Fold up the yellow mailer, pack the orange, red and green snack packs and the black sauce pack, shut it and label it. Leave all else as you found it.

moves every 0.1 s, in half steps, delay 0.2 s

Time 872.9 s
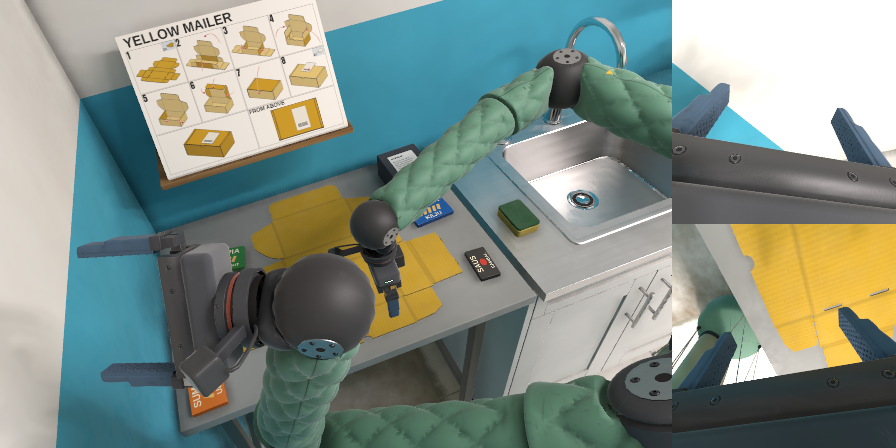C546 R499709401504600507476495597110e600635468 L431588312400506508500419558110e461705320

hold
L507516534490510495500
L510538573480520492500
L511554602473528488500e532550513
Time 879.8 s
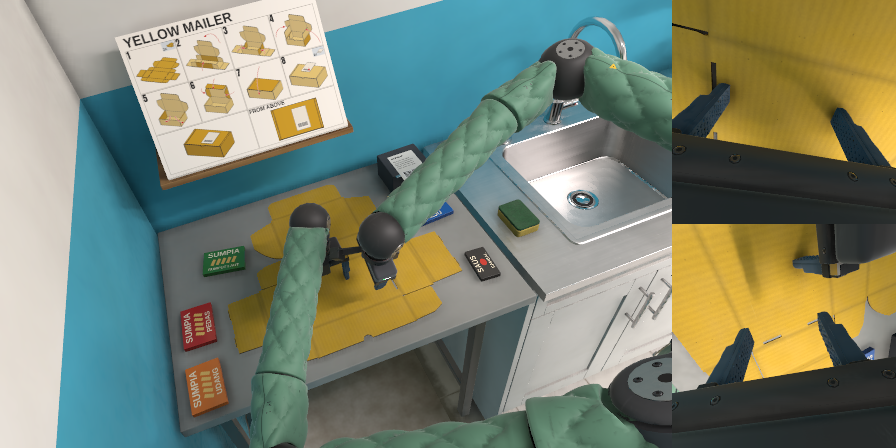C546 R493719424487592537471461587069e601631469 L463737429500600500594500533109e455695304

hold
hold
R502498499
R503492497497500499500
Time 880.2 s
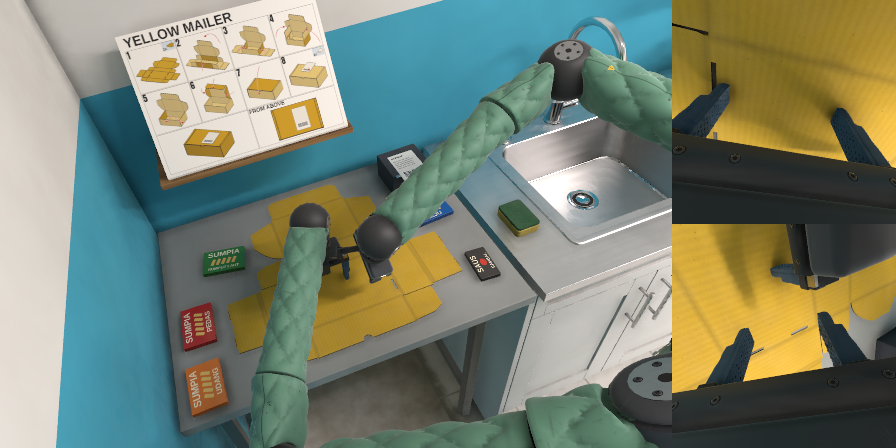C546 R491722429485589543472455584069e601631469 L463737429500600500594500533109e455695304

R516468478483500493500
R532444458466500488500
R554442446458500487500e539510529
R573456442458500487505
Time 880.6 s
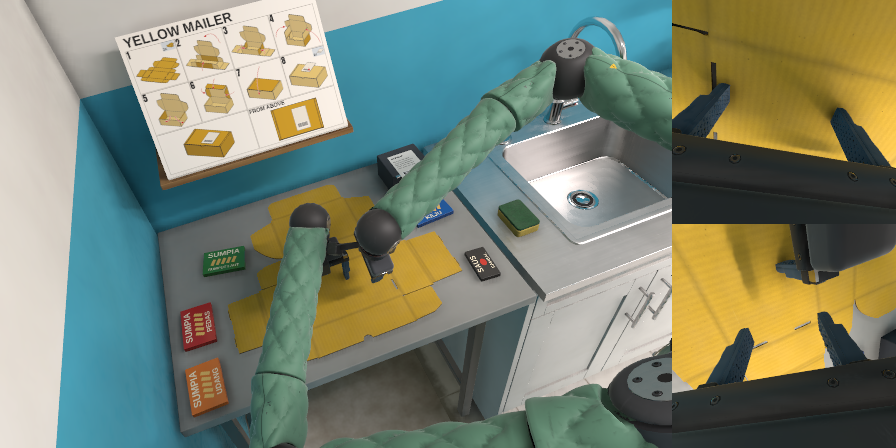C546 R492718427488592536470462588069e602631469 L463737429500600500594500533109e455695304

R576478443470500491500
R574494444481500494511
R576502439488500496500e522516514
R580502435490500495507
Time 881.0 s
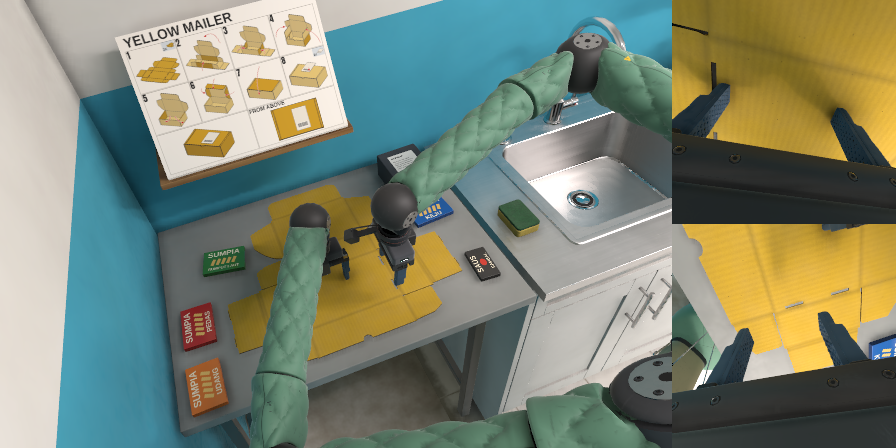C546 R506711415495599512468487594080e612633476 L463737429500600500594500533109e455695303

R585504433488500496500
R587504433488500496500
R571502449491500497500
R552500461492500496500e513512508
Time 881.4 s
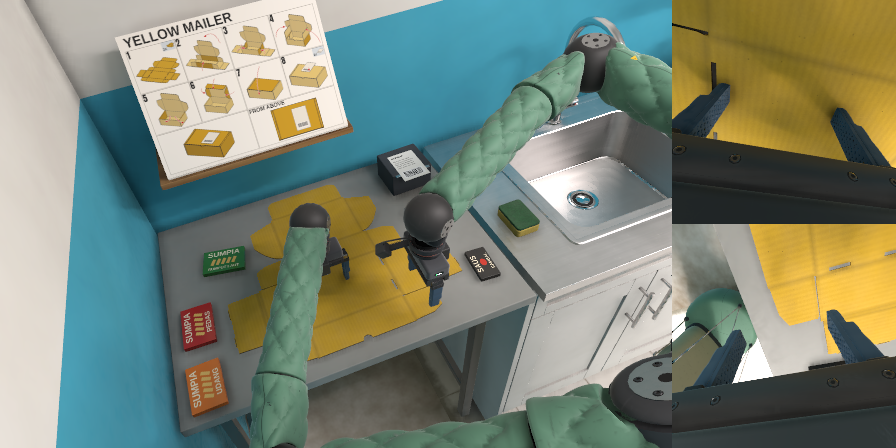C546 R522712403498600505468495595087e617635480 L463737429500600501594500533109e455695304

R527500478
R510498492497500499503
hold
hold
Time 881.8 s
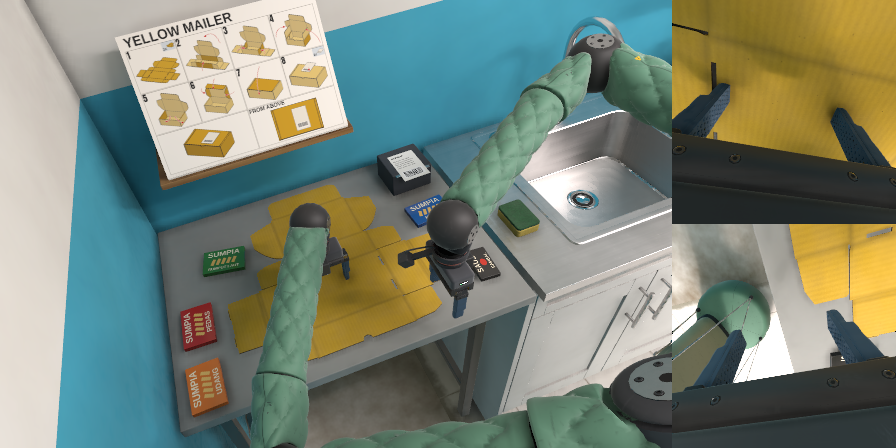C546 R531712396499600501468499595087e620637482 L463737429500600501594500533109e455695303

R502498499
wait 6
R501498497
hold
hold
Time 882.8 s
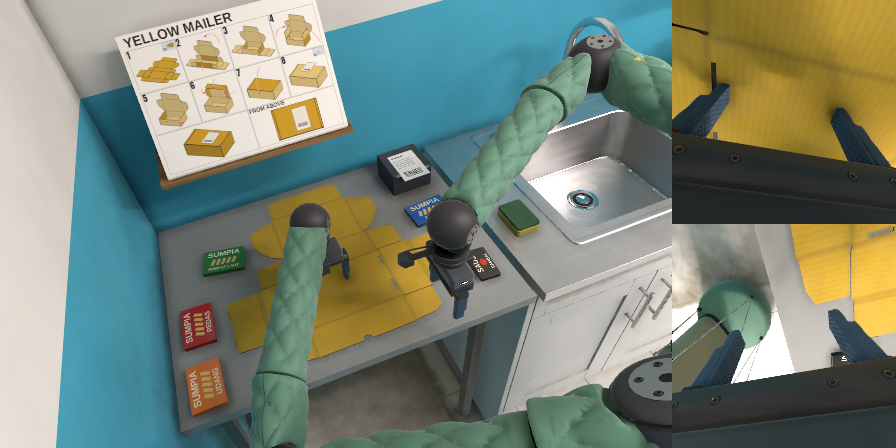C546 R531712396500600500468500595090e621637482 L463737429500600500594500533109e455695304

hold
R473510507504502499493
R440524516506506498485
R413538518507508496500
R406544523507508496495
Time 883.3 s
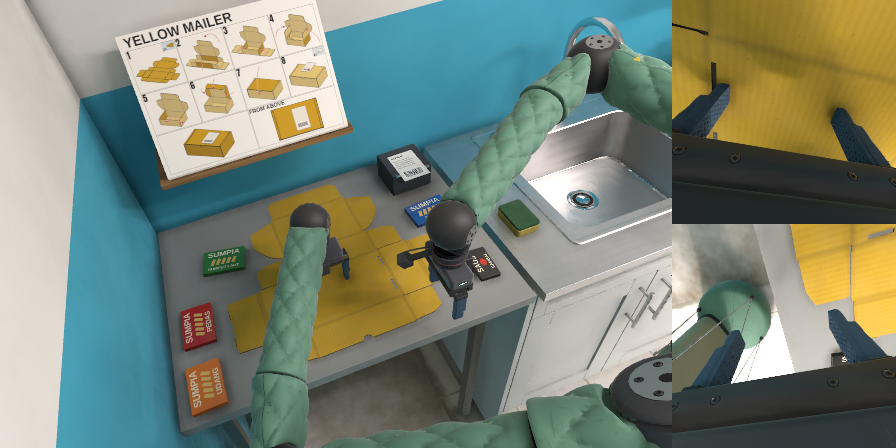C546 R529713396500600501468499595090e619637481 L463737429500600501594500533109e455695303

R407552518508508497500
R418558515506508500500e437536456
R443558506504504501500e453532465
R471550501 Le504506511
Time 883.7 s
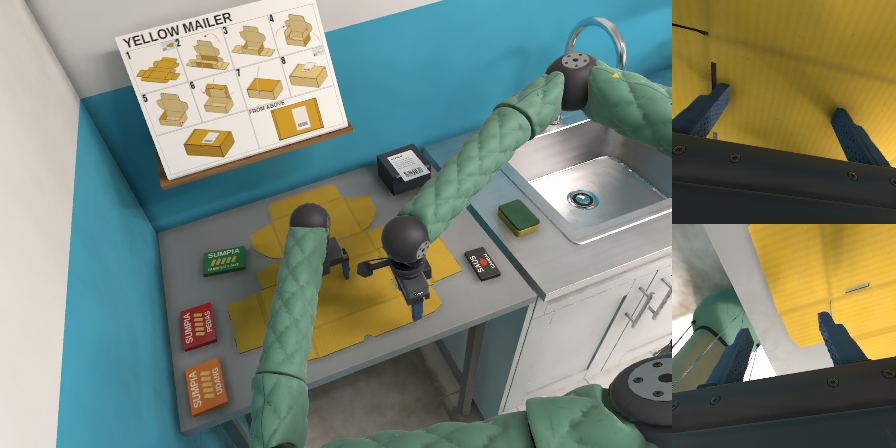C546 R510722400504600505474496596070e606642473 L463737429500600500594500533109e455695304

R493530498
R500508500
hold
hold
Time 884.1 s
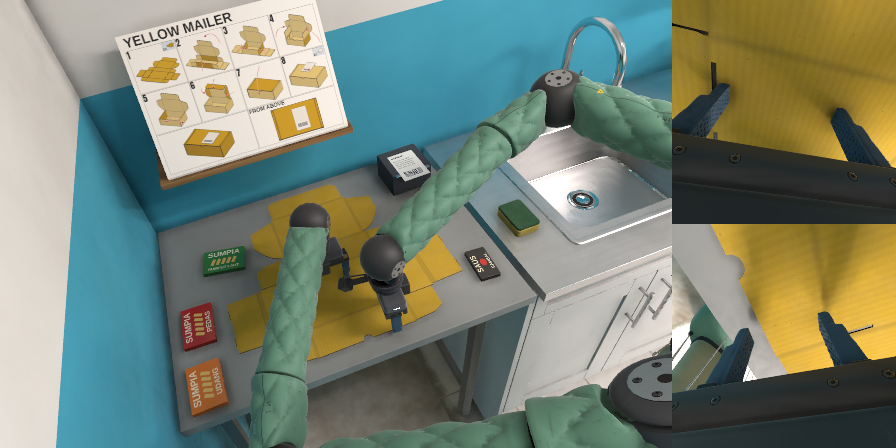C546 R502733401504600507475494597070e600647468 L463737429500600500594500533109e455695304

R498510501503490508500
R495524504506482513500
R496520508508486512500
R497504511509494508500
